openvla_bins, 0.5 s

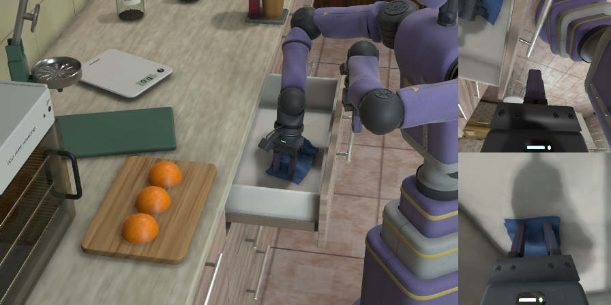R 132 43 1846, -8 91 41, -87 -26 41, 30. L 286 -58 1704, 3 82 58, 100 -6 4, 0. Camera 1114, -3 -82 -57

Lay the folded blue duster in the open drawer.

128 129 129 128 129 127 61 128 128 128 128 128 128 0
